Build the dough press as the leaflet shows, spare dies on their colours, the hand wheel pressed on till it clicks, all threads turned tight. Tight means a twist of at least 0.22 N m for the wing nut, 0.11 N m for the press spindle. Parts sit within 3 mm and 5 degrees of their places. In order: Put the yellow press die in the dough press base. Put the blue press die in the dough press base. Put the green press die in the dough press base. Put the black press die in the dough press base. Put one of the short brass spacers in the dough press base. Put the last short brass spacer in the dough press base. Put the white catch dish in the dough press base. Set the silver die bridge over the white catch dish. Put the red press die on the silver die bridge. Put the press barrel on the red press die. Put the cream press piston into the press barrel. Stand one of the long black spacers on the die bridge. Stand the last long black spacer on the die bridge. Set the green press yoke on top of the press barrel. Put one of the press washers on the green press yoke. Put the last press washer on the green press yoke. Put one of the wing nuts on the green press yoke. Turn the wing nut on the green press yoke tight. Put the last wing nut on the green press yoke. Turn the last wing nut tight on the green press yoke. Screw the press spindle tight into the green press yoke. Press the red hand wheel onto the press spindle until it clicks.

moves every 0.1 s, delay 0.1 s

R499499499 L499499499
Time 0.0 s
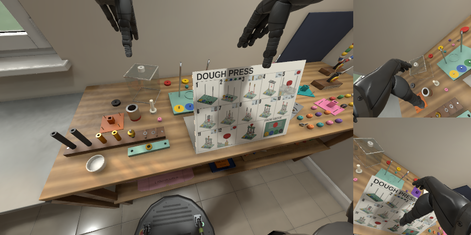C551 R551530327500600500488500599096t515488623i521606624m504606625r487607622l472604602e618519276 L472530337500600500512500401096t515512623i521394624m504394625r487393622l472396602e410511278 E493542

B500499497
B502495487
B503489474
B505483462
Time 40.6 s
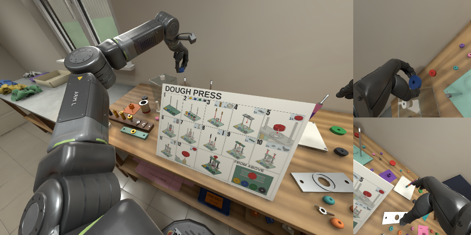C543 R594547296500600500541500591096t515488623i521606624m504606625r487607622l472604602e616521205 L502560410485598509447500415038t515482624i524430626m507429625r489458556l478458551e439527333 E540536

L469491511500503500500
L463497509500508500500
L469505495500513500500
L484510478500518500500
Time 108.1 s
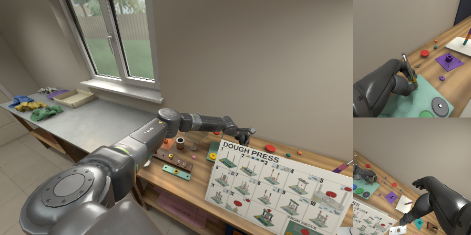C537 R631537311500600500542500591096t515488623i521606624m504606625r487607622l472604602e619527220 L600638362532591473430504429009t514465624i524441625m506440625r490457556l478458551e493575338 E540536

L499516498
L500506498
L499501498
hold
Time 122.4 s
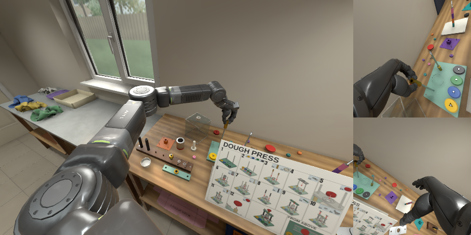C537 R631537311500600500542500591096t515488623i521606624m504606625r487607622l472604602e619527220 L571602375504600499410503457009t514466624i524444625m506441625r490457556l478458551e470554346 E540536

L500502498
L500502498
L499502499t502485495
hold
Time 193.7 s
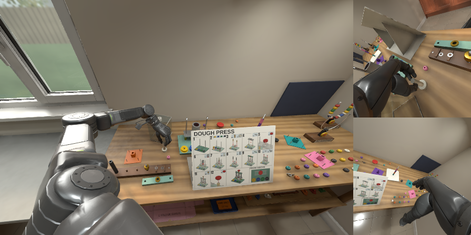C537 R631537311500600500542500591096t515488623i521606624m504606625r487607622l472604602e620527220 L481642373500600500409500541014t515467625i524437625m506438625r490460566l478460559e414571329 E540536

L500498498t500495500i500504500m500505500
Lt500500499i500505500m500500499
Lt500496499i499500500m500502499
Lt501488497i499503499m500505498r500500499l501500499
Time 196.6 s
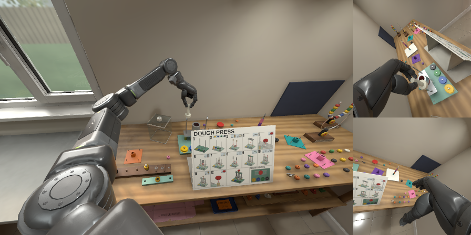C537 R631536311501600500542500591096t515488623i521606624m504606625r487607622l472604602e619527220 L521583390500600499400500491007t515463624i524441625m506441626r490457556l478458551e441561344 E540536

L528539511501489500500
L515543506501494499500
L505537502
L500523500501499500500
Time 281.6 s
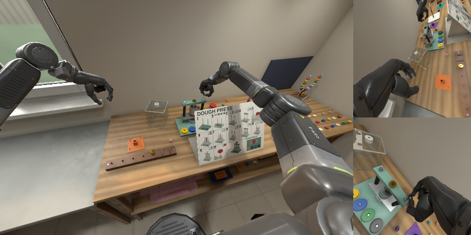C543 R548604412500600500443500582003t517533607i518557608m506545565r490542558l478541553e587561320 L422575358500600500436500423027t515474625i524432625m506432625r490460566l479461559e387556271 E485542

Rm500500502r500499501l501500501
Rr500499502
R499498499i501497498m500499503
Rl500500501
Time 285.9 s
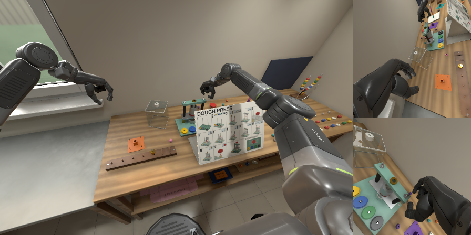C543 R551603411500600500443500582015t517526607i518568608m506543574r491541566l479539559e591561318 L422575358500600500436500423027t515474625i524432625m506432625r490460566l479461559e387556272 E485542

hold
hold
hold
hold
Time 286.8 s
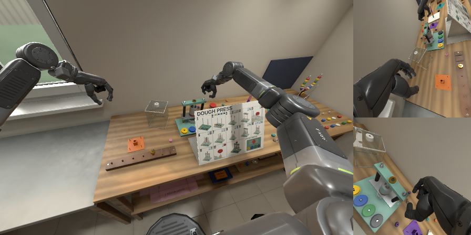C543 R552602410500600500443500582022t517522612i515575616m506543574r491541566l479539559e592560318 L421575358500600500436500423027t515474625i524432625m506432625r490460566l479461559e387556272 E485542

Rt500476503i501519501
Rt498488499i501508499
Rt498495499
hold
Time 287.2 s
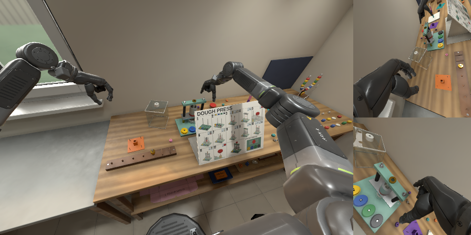C543 R552602410500600500443500582068t517490624i515603625m506543574r491541566l479539559e592560318 L421575358500600500436500423027t515474625i524432625m506432625r490460566l479461559e387556272 E485542

hold
R500487498t500506501i500497501
R502474497500501500500t500512501i500492501
R508459495501503500500t500515501i500488501
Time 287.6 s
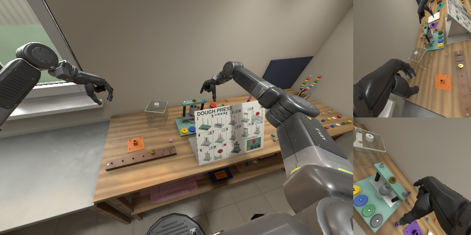C543 R552601410500600500443500582069t516490624i515605624m506543574r491541566l479539559e592560318 L421575358500600500436500423027t515474625i524432625m506432625r490460566l479461559e387556272 E485542

R517453491500506500500t499512500i499488500
R530455486500511500500t499512500i499488500
R541465481500515500500t500513500i500487500
R550480477500518500500t500513500i500487500e536493476
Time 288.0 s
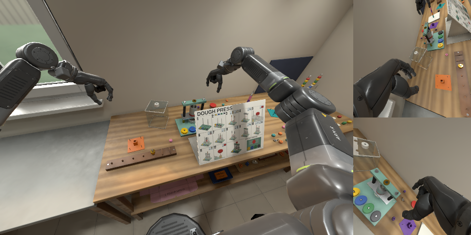C543 R558584407500600500450500587044t515507624i515589625m506543574r491541566l479539559e597553316 L422575358500600500436500423027t515474625i524432625m506432625r490460566l479461559e387556271 E485542

R554490476500519500500t500511500i500488500e538495470
R556497475500519500500t500509500i500488500
R555498475500519500500t500508500i500495500
R554499475499520500500t500502500i500495500
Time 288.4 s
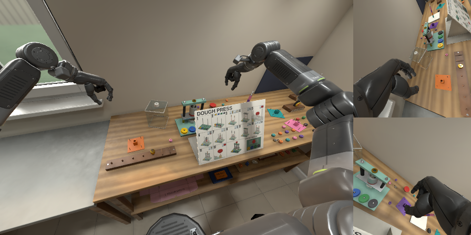C543 R579579399500600501474499597022t515521625i515573625m507543574r491541566l479539559e612551304 L421575358500600500436500423027t515474625i524432625m506432625r490460566l479461559e387556272 E485542

R554498476499520500500i500499500
R554499475500520500500t501504499i501494499m500500499r500500499l500500499
R555498475500520499500t500502500i500498500m499500500r499500500l500500501
R555499475500519499500t500503499i500497499l500499500
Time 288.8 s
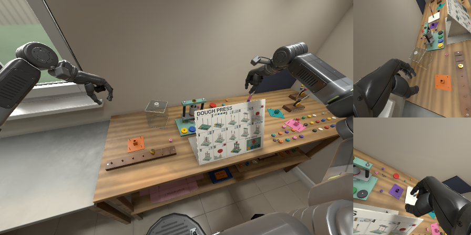C543 R602579389500600500502500600016t515525624i515568625m507543574r491541565l479539559e622552292 L421575358500600500436500423027t515474625i524432625m506432625r490460566l479461559e387556272 E485542

R554498476500519500500t500499500i500501500m500500501r500500501l500500501
R554499475500519500500
R554498475500520500500t500499501
R555498475500520500500
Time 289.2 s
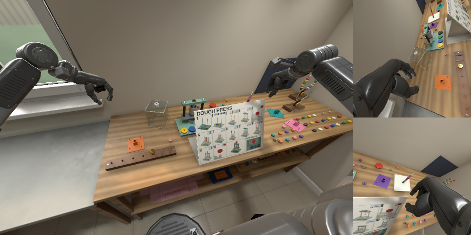C543 R624579380500600500528500596014t515526624i516567625m506543574r490540566l479539560e628553281 L421575358500600500436500423027t515474625i524432625m506432625r490460566l479461559e387556272 E485542

R554500475499520500500
R553506476499519499500
R550514477500518499500
R543528480500515499500
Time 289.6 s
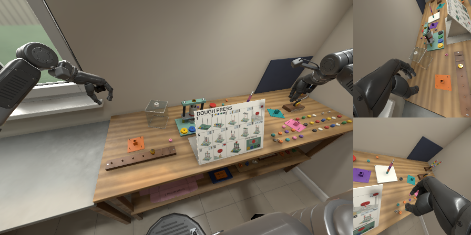C543 R646580370500600500554500584014t515526625i516568625m506543574r490540566l479539560e632553274 L421575358500600500436500423027t515474625i524432625m506432625r490460566l479461559e387556272 E485542

R533540484500512500500
R520550490500508500500
R509555495
R503559497
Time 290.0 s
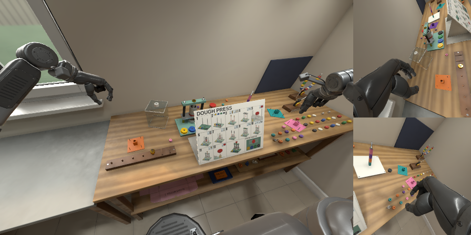C543 R661595364500600500568500573014t515526625i516568625m506543574r490540566l479539560e633553268 L421575358500600500436500423027t515474625i524432625m506432625r490460566l479461559e387556272 E485542

R500558498
R499558499
R499558499
R499557499
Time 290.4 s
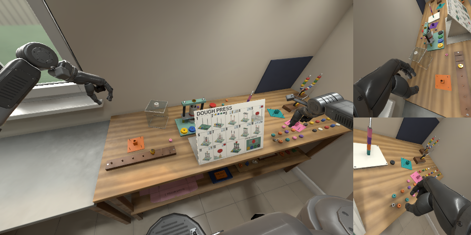C543 R662620364500600500568500573014t515526625i516568625m506543574r490540566l479539560e633555269 L421575358500600500436500423027t515474625i524432625m506432625r490460566l479461559e387556272 E485542

R499553499
R499542499
R499530499e495507515
R499515499
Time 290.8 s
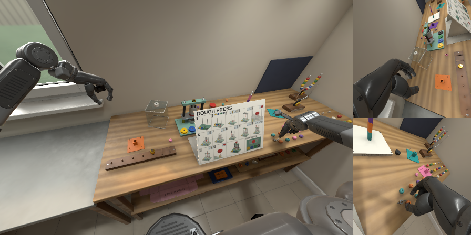C543 R662642364500600500568501573014t515526625i516568625m506543574r490540566l479539560e631559276 L421575358500600500436500423027t515474625i524432625m506432625r490460566l479461559e387556272 E485542

R499503499501501499500
hold
hold
hold
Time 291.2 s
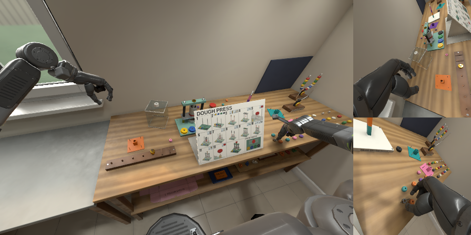C543 R662646364500600500569500572014t515526625i516568625m506543574r490540566l479539560e630560278 L421575358500600500436500423027t515474625i524432625m506432625r490460566l479461559e387556272 E485542

hold
R499498500
R498498500
R498498500
hold
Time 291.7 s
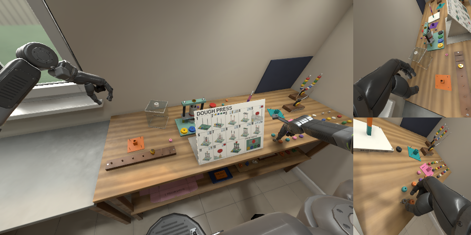C543 R661646364500600500569500572014t515526625i516568625m506543574r490540566l479539560e630560278 L421575358500600500436500423027t515474625i524432625m506432625r490460566l479461559e387556272 E485542

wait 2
R499505499
R499511498500500501500
R499514498
R500512498
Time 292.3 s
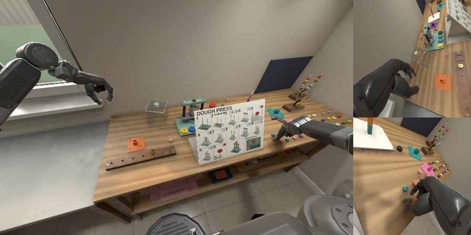C543 R661648364500600500569500572014t515526625i516568625m506543574r490540566l479539560e629561279 L421575358500600500436500423027t515474625i524432625m506432625r490460566l479461559e387556272 E485542

R499511499
R500509498
R499505499
R499501499
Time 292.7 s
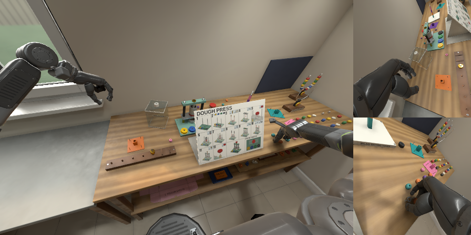C543 R661654364500600500569500572014t515526625i516568625m506543574r490540566l479539560e628563281 L421575358500600500436500423027t515474625i524432625m506432625r490460566l479461559e387556272 E485542

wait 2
Rt500500499
Rt500505499i499499500
R499498499500499500500t500506500i500497501
R499498499t500504500
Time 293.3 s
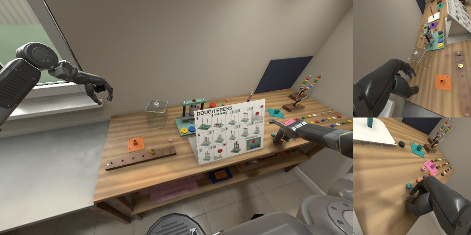C543 R661654364500600500569500572013t515527624i515568625m506543574r490540566l479539560e628563282 L421575358500600500436500423027t515474625i524432625m506432625r490460566l479461559e387556272 E485542

R499498499500499500500t500503500i500495500
Rt500504500i500493500
Ri501493500
Rt500504500i501494500
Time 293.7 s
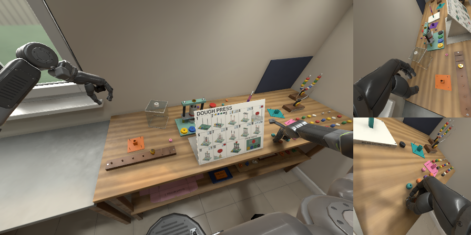C543 R661654364499600500568500573005t515532624i515563626m506543574r490540566l479539560e628563281 L421575358500600500436500423027t515474625i524432625m506432625r490460566l479461559e387556272 E485542

Rt500503499i501495498l500500499
Rt501508497i501491496m500500498r500500498l500500498
Rt501512496i501489496m500500497r500500497l501500497
Rt501508498i501494498m500500497
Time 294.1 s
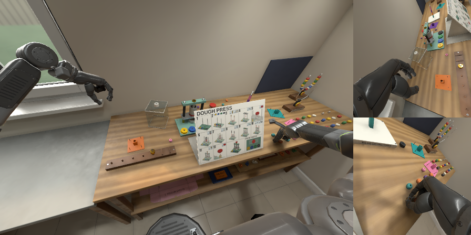C543 R661654364499600500568501573004t515533625i516560625m506543574r490540566l479539559e628563282 L421575358500600500436500423027t515474625i524432625m506432625r490460566l479461559e387556272 E485542

Rt501506499i501495499m500500497r500500497l501500497
Rm500500497r500500497
Rm500500497l500500498
Rt500505498m500500497r500501498l500501498
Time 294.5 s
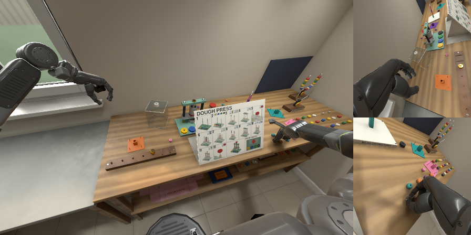C543 R661654364499600500568501573003t516534625i516560626m506544570r490540562l479539556e628563281 L421575358500600500436500423027t515474625i524432625m506432625r490460566l479461559e387556272 E485542

R500499499
hold
Rm500500499r499501499
hold
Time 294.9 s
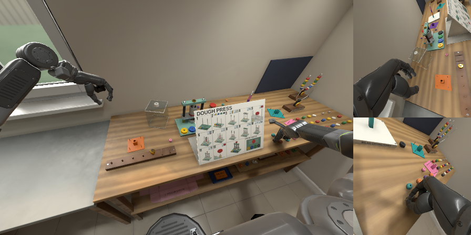C543 R661654364499600500568500573004t515533624i516560626m507544567r491541560l479540554e628563282 L421575358500600500436500423027t515474625i524432625m506432625r490460566l479461559e387556272 E485542

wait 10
Rt501506498
hold
hold
hold
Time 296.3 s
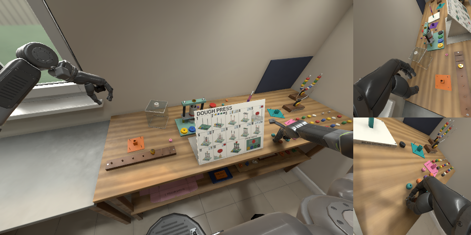C543 R661654364499600500568500573003t516533624i516560626m507544567r490542559l479540554e628563282 L421575358500600500436500423027t515474625i524432625m506432625r490460566l479461559e387556272 E485542

hold
hold
R499487499
R499474499
R499457499
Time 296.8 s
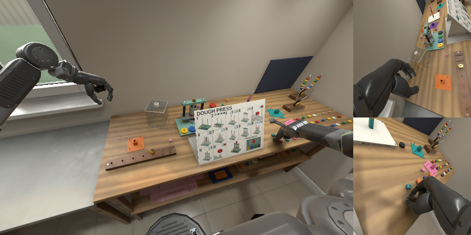C543 R661652364499600500568501573003t516533624i516560626m507544567r490542559l479540554e628563281 L421575358500600500436500423027t515474625i524432625m506432625r490460566l479461559e387556272 E485542

R499447498
R499440499
R499438499t501507499i500494498m500501499r500500499
R499439499500500500500t502508498i501492497m500501498r500501498l500501499
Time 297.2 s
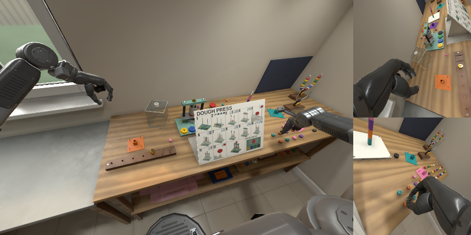C543 R661631364500600500568500573003t516533624i516560626m507544567r490542559l479540554e632557273 L421575358500600500436500423027t515474625i524432625m506432625r490460566l479461559e387556272 E485542

R500439499t501510497i501491497m500501498l500501498
R499439499t501511497i501490497m500500498r500501498
R497439500t501512496i502489496m500500498
R491440501500499500500i502488496r500501499
